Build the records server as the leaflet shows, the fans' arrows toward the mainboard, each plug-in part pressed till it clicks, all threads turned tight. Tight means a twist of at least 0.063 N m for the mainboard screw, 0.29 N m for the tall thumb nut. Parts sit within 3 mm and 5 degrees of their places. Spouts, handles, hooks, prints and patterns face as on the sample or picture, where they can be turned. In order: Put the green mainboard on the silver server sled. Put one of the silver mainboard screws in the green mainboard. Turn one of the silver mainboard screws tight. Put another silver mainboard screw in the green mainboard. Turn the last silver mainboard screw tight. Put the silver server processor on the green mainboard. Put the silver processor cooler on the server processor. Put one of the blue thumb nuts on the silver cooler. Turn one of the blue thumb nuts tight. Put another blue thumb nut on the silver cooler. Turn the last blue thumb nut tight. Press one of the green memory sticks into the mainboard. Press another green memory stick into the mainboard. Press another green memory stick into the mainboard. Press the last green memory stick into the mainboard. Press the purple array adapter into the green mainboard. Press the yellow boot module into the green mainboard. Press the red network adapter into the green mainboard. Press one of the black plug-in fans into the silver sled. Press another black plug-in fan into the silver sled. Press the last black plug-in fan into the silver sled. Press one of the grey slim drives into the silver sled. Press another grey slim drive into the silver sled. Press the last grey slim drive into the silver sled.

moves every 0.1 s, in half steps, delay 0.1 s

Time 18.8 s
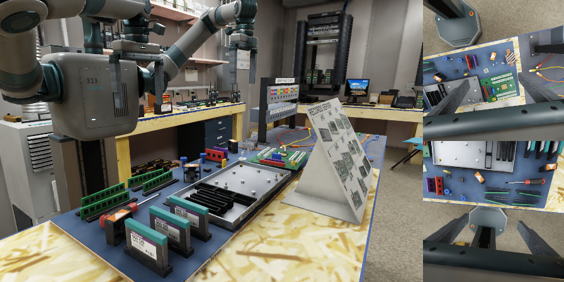C515 R446525435500600500437500422128e415472357 L530510502500600500563500578128e496437581

R497498500 L497498500
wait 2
L497496503
L497496508
L497496511499500499500
L498496516e493502513
L498494518497500500500e490502515
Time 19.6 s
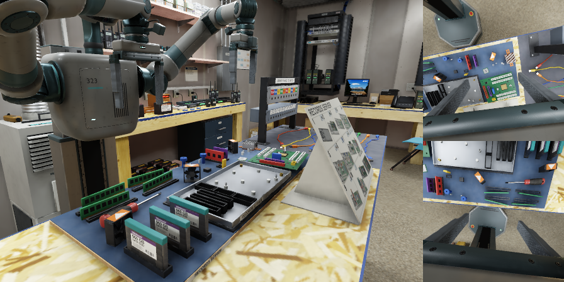C515 R446525435500600500437500422128e415472357 L530510503500600500563500578128e496438582

L498494521497500500500e489502517
L498494524e490506521
L498496527497500500500e488508525
L498496530496500499500e487510527
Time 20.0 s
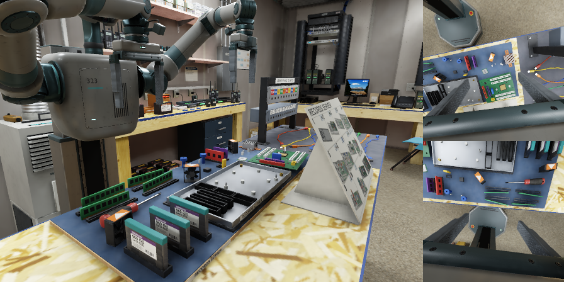C515 R446525435500600500437500422128e415472357 L530510507500600498563501578128e494439585

L498496533496500499500e486512531
L498496535496502499500e484514532
L495498538496502501500e484516535
L495500538494502500500e483518537
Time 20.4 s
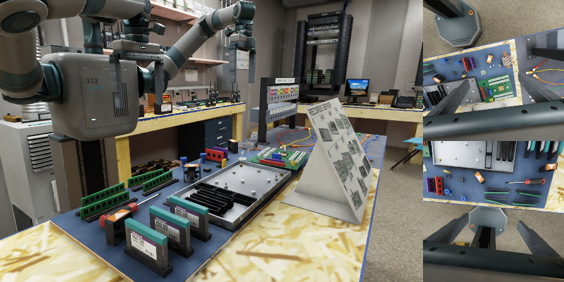C515 R446525435500600500437500422128e415472357 L530509512500600495563503578128e491441591

L494500540493502501500e481520538
L494502540493504501500e481524541
L491504540493504501500e481528541
L491508540493504501500e483530542
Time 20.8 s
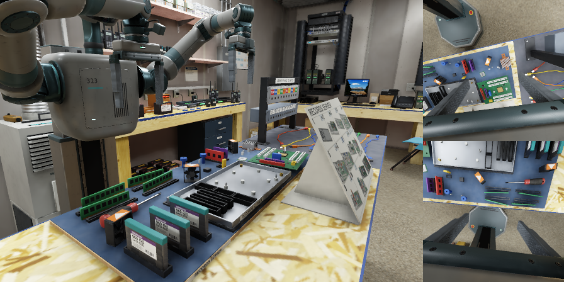C515 R446525435500600500437500422128e415472357 L530510519500600491564507576128e487445599

L490510538493506501500e483532542
L488512537491506503500e483536542
L487514535490508501500e483540542
L487516532489508503500e485546542
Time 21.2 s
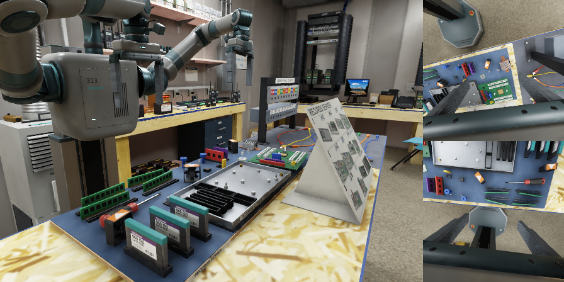C515 R446525435500600500437500422128e415472357 L529512526498599486566512574128e484451607

L484518530489510503500e488548542
L483522525489512503500e491552540
L481524521489514503500e493552535
L480526517487514501500e495558532
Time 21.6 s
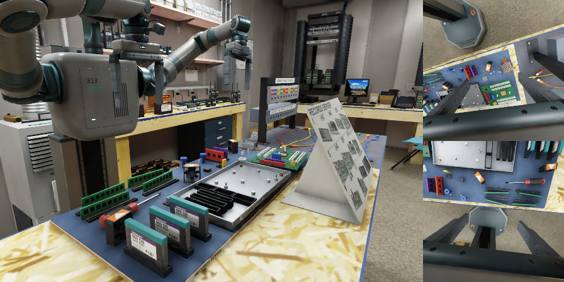C515 R446525435500600500437500422128e415472357 L527515531496598479570518569128e481459614

L480526511487516501500e498562533
L479528507487518501500e503564528
L477528503486520503500e507566524
L479530498486522503500e510562518
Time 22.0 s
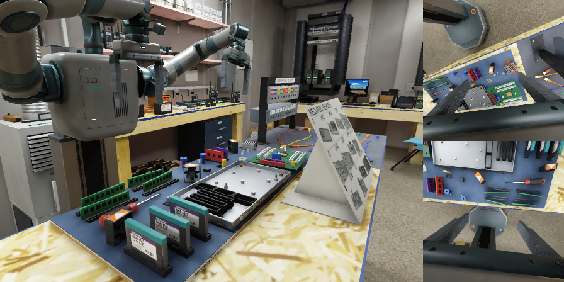C515 R446525435500600500437500422128e415472357 L524520533493596472576524560128e480470620

L477528491487524501500e514566517
L476528487486524500500e517566511
L476528481486526500500e521566507
L476526479486528500500e525566503
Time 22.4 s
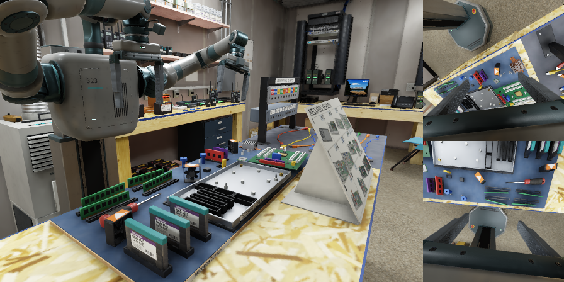C515 R446525435500600500437500422128e415472357 L520525532487593465583529547128e481481624

L475524474487530498500e531564497
L475522469487532496500e534560492
L473520464487532496500e535560490
L473518464487532496500e536552485
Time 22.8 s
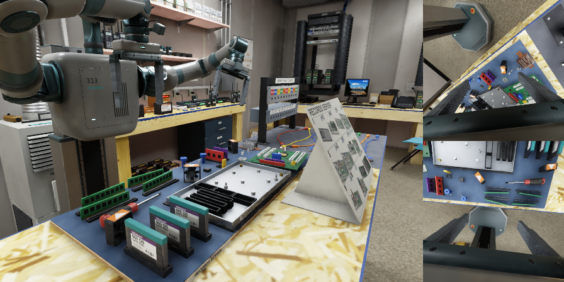C515 R446525435500600500437500422128e415472357 L517530528481590460590532530128e485491624

L474514462489534494500e541546479
L472514460490536493500e543544478
L472510460490536493500e544536474
L472508460490536493500e544534474
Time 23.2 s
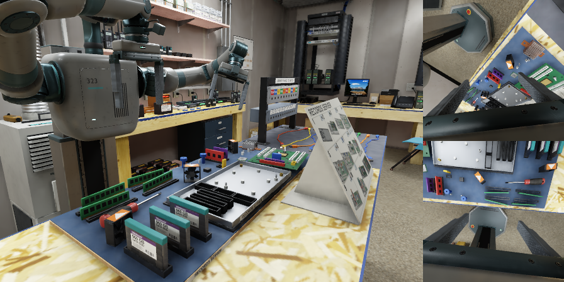C515 R446525435500600500437500422128e415472357 L513533522476587458595530509128e491500622

L472504460490536490500e544526471
L472502460492538489500e544518468
L472500463493538487500e544510465
L472500466496538487500
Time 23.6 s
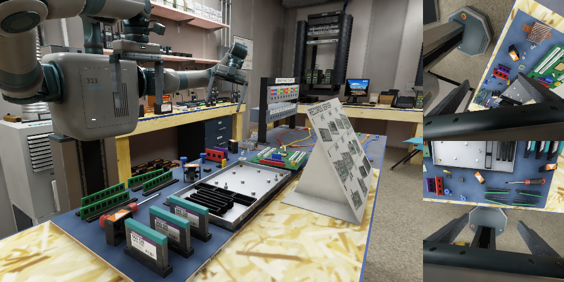C515 R446525435500600500437500422128e415472357 L508535515472587459596525486128e498504617

L473498467496536487500
L475496469496536487500
L476496473497534486500e537492461
Re501500501 L476494476499534484500e534480464
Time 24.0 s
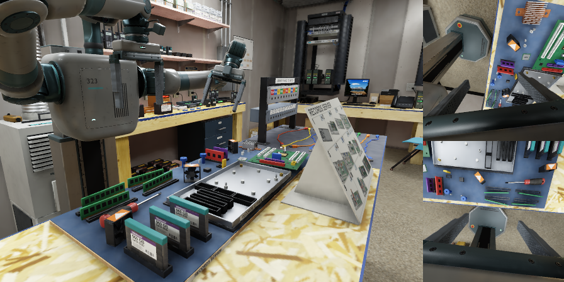C515 R446525435500600500437500422128e415472357 L504535508469588464591516462128e507505609

L476494479502534484500e531474466
L478490480502534484500e530468465
L479488481502538482500e530458459
L480488486503536480500e526460466
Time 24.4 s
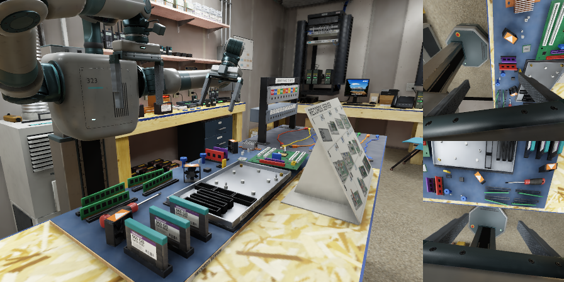C515 R446525435500600500437500422128e415472357 L501534505470590468585510449128e510503605

L485490490503532483500e520462469
L486490494504528484500e517462472
L487490496504526484500e514462475
L489490497506526483500e513458473
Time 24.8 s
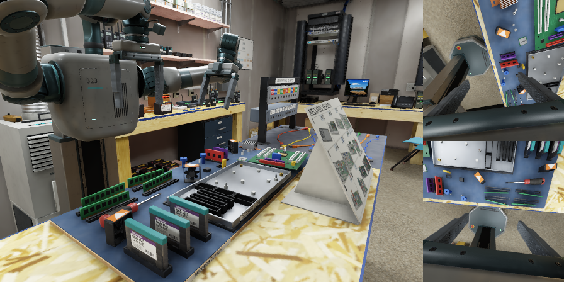C515 R446525435500600500437500422128e415472357 L499533503475594477572502431128e515494599

L490490501507524485500e509456477
L491490503507522485500e506458480
L493490504506520486500e500456483
L494490506506520486500e499458484
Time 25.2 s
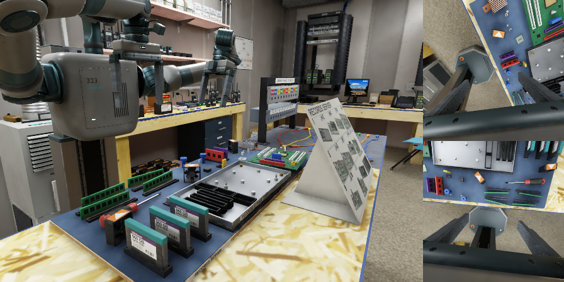C515 R446525435500600500437500422128e415472357 L498532503480597483563499422128e516488596

L496490507507518487500e499460487
L497490508507516487500e496460487
L497490508507514487500e494460489
L498490510507514487500e493462490
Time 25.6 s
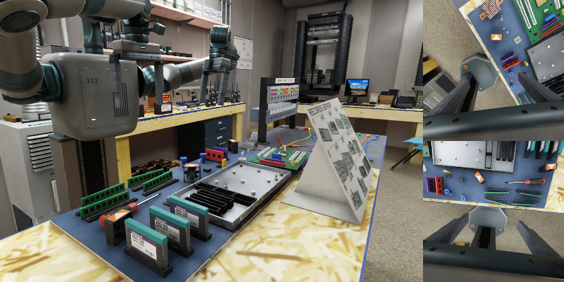C515 R446525435500600500437500422128e415472357 L497530504486598489554498416128e516481594

L498490510507512490500e493464493
L498490510507512490500e492466494
L498490510506510492500e490468496
L498490510506510492500e492472494
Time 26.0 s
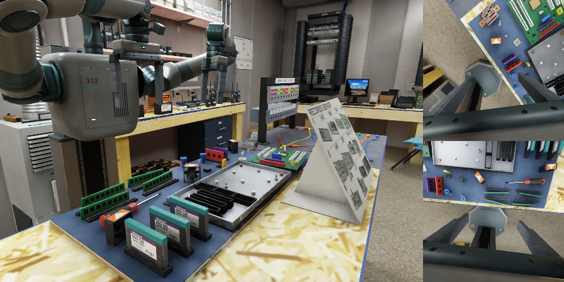C515 R446525435500600500437500422128e415472357 L498529506492599494547498412128e514475593

L498490510506508492500e493474496
L498492510504506493500e492478494
L500492508504506493500e492480497
L499494507e492482497
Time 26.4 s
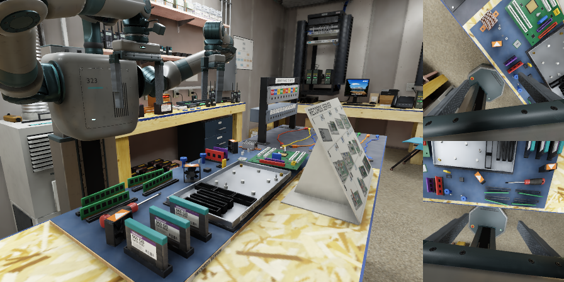C515 R446525435500600500437500422128e415472357 L498528508496600497542499409128e512471593

L500494506504504496500
L499494504503504497500
L499494504
L497496503500502497500
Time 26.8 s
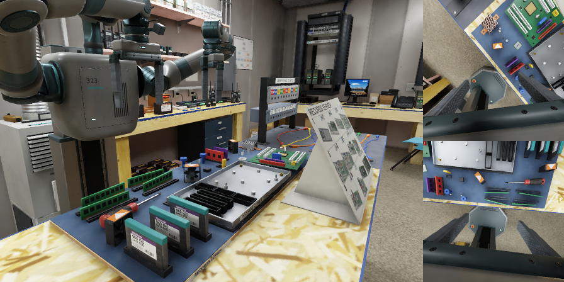C515 R446525435500600500437500422128e415472357 L498527509499600499540500408128e511468592

hold
L496498501501500499500
hold
L497498500
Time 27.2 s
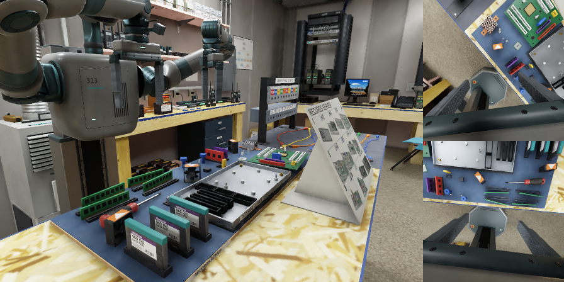C515 R446525435500600500437500422128e415472357 L498527509500600499539500408128e511468593

hold
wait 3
L494496500
hold
L494496500
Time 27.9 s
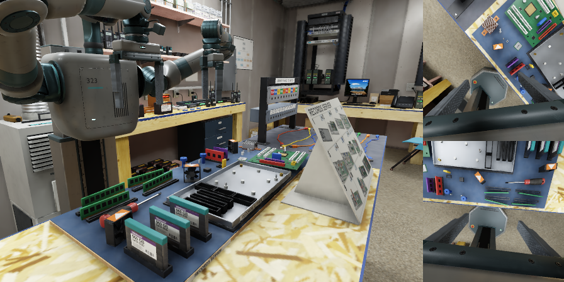C515 R446525435500600500437500422128e415472357 L498527509500600500539500408128e511468592

hold
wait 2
L499498496500502500500
L507498487499506501500e502492490
L516500476499512501500e506488483
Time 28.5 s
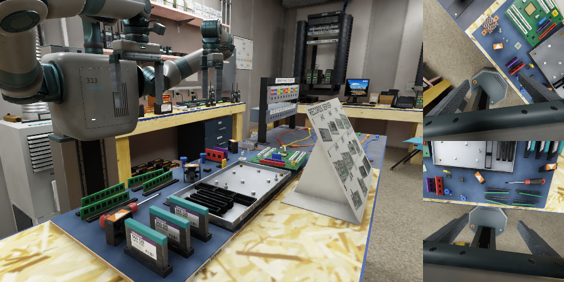C515 R446525435500600500437500422128e415472357 L498526509499600500538500408128e511467592

L529502464499518504500e512486475
L542506451497522506500e519486462
L556512443496528507500e523488455
L567520434494532506500e527490448
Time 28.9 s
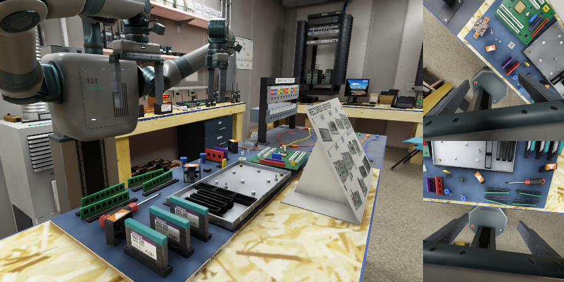C515 R446525435500600500437500422128e415472357 L504527503496600499529500404128e513465588

L578528429494538503500e532492441
L588538425493540501500e535494432
L597548425494544500500e536498428
L605558428494544497500e538504424
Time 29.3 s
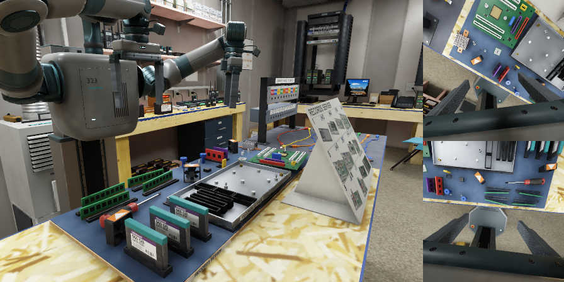C515 R446525435500600500437500422128e415472357 L518533491493600497507498400128e518463579

L608566433496546496500e538510421
L608572439496546493500e536514423
L604574446497544491500e533518423
L598576454499542490500e532522427
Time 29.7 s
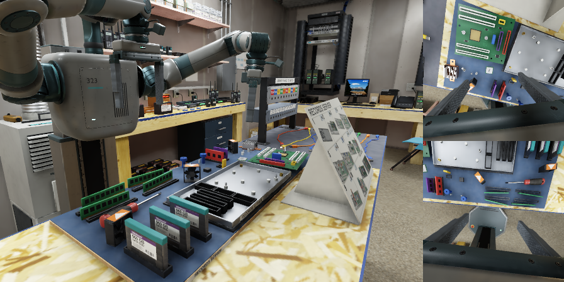C515 R446525435500600500437500422128e415472357 L536544479493600498480496402128e524464566

L588572461500540492500e528524434
L577566470502536490500e525524439
L562556478502532490500e519522451
L550544485501524493500e515520461
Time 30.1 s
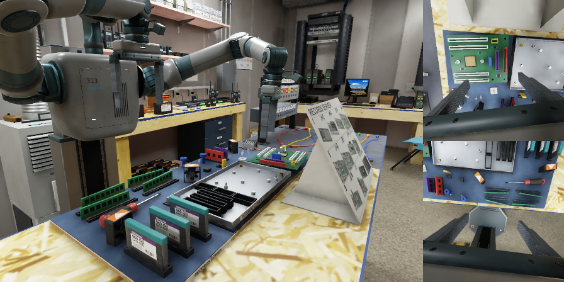C515 R446525435500600500437500422128e415472357 L552557473497600499458498409128e529468554

L534530489500518494500e510514470
L518516493
hold
hold
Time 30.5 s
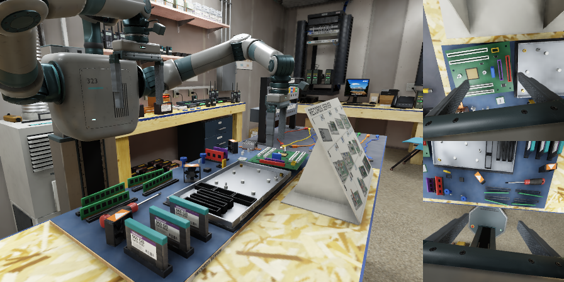C515 R446525435500600500437500422128e415472357 L558562471499600500449500414128e531470549

hold
L499504499500500500460
L499512499501500499460e509520494
L501518499501500499460e511530497
L501520499499500499460e513534499
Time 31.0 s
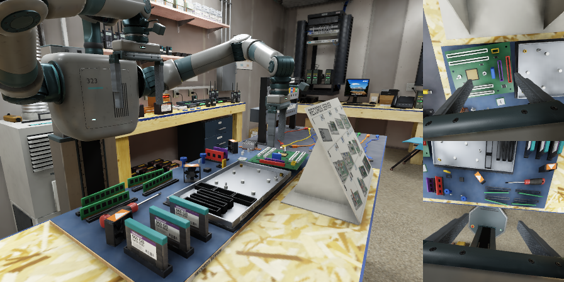C515 R446525435500600500437500422128e415472357 L558563471500600500449500414095e531471549

L503526497499500499460e513538499
L503532497499500499463e514546497
L501538499e516552499
L500540500e514552500
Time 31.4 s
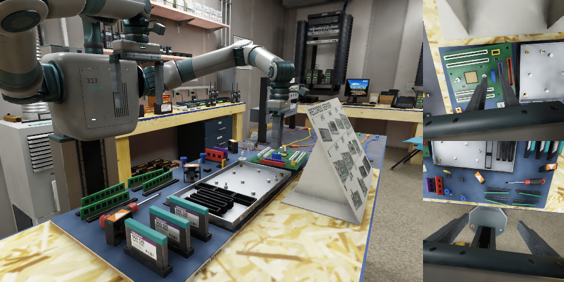C515 R446525435500600500437500422128e415472357 L559569471500600500449500414020e534480550

L500538500e511542497
L497532500e509532494
L496520499
hold
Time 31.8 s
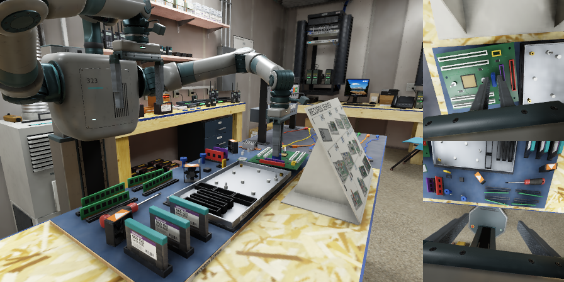C515 R446525435500600500437500422128e415472357 L559575471500600500449500414020e535485550

hold
hold
L497498500500500500480
hold
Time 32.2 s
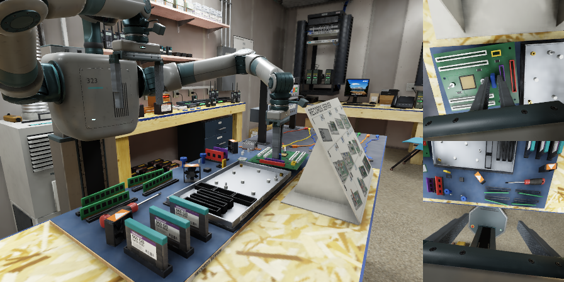C515 R446525435500600500437500422128e415472357 L559576471501600500449500414020e535486550

hold
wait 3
L499494499
L499482499
L497466500500498500500
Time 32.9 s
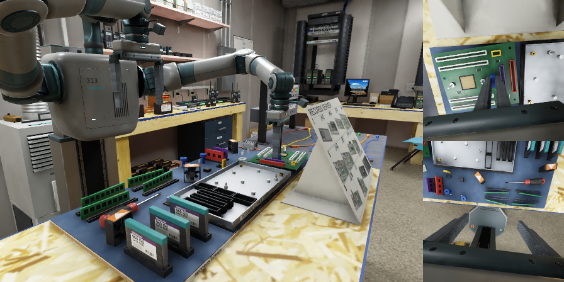C515 R446525435500600500437500422128e415472357 L559576471500600500449500414011e535486550

L493448496501484499500
L487442490501468499500
L478450477501448499500e496470476
L469464466500434500500e498472466
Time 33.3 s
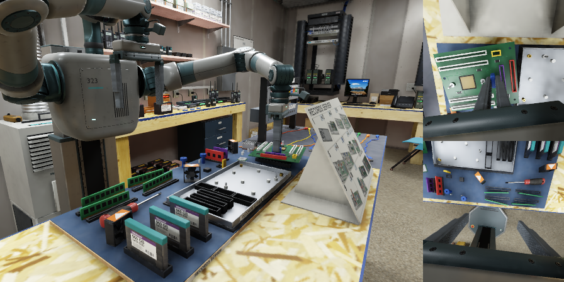C515 R446525435500600500437500422128e415472357 L558569470500600500459500409011e535483550

L464480460500420500500e498470455
L461490457500412500500
L459496456501404499500
L458498457501400499500e498480449
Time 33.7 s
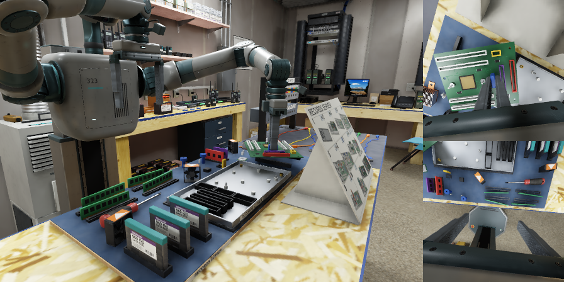C515 R446525435500600500437500422128e415472357 L553566463500600500506500400011e534478545

L459498456501394499500e496478448
L458498454500392500500e500494452
L458500457500388500500e502502453
L458500457500386500500e500500452
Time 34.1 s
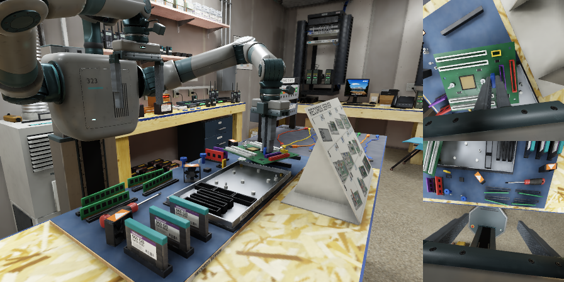C515 R446525435500600500437500422128e415472358 L545566454501600500569500428011e534475535

L459500456500386500500e496490448
L458500454500386500500e492480443
L459502456500388500500e493488448
L462502461500392500500e498504455
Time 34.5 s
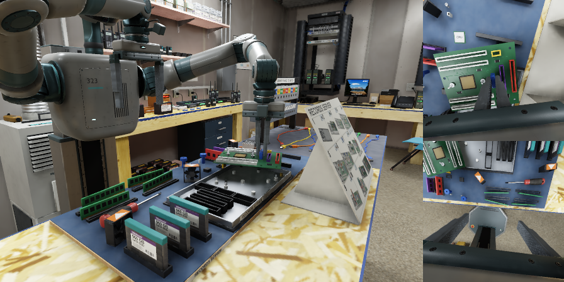C515 R446525435500600500437500422128e415472358 L539567448501600500598499479011e533473529

L466504466500396500500e499506462
L472504471500400500500e496500462
L478506477499404501500e493490467
L482508484499410501500e495494474
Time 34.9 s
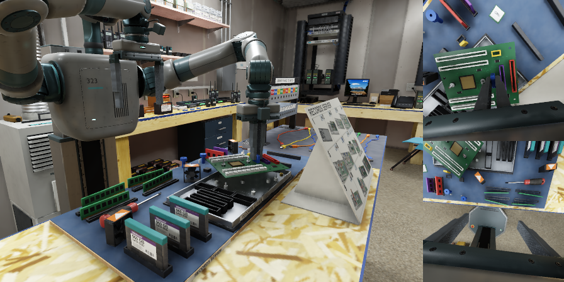C515 R446525435500600500437500422128e415472358 L534569442501600501592499540011e533473522

L487506490499420501500e503512486
L492504494500430500500e506520494
L496502499500454500500
L497500500499476501500
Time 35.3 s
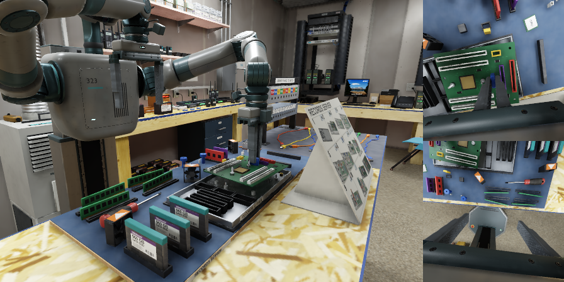C515 R446525435500600500437500422128e415472357 L533570440501600501564499577011e532473519

hold
hold
hold
L497506500
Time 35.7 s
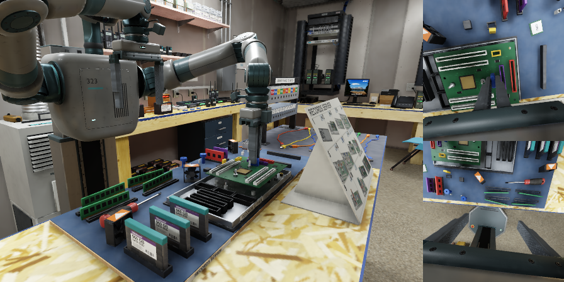C515 R446525435500600500437500422128e415472358 L533570440500600500559500581011e533474520

L497516500
L499522501500498500500
L499522501
L497520500
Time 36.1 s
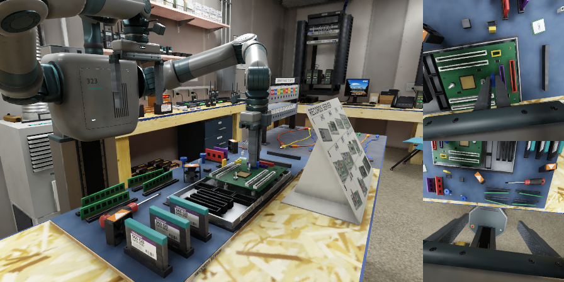C515 R446525435500600500437500422128e415472358 L533574440500600501558500581011e533475519

L496516501
L497510500
hold
hold
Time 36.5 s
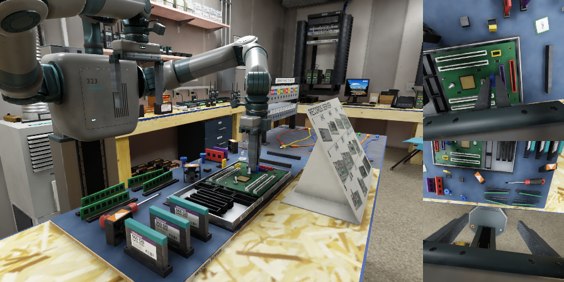C515 R446525435500600500437500422128e415472358 L533577440500600500558500581011e534477519

hold
L497500500499500499510
hold
hold
L499498501
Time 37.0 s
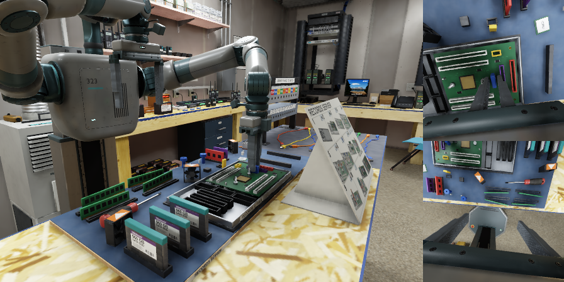C515 R446525435500600500437500422128e415472358 L533577440500600500558500581021e534477519

L499496501
hold
L497488500
L497474500
L497450508500496500500
